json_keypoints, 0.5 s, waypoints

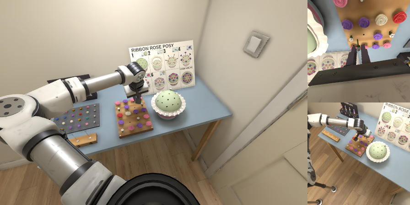R 766 87 872, 30 8 -95, -39 92 -4, 15. Base. Camera 250 -1 1378, 69 -1 -72, -1 -100 0
{"arm": {"points": [729.8, 77.1, 985.6, 772.9, 71.0, 872.4, 759.5, 102.9, 870.9]}, "base": [0.0, 0.0, 0.000]}

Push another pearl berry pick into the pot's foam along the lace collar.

{"arm": {"points": [818.7, 50.4, 1033.5, 812.4, 16.9, 917.3, 792.4, 42.4, 915.6]}, "base": [-0.1, 0.0, 0.000]}
